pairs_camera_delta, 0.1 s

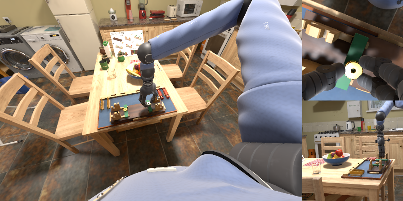R -18 15 733, 1 66 76, -85 41 -35, 19, tips 0 -23 176, 15 19 178, -15 18 178. Base. Camera 671, 0 -65 -76

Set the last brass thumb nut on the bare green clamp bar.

position x=+2 y=+0 z=+4 rotation rx=-0.5 ry=+0.0 rz=-0.5 grip=-15 thumb thumb_x=+0 thumb_y=+6 thumb_z=-2 index index_x=+0 index_y=-4 index_z=-2 middle middle_x=+0 middle_y=-6 middle_z=-2 | base forward=+0 left=+0 turn_left=+0.0
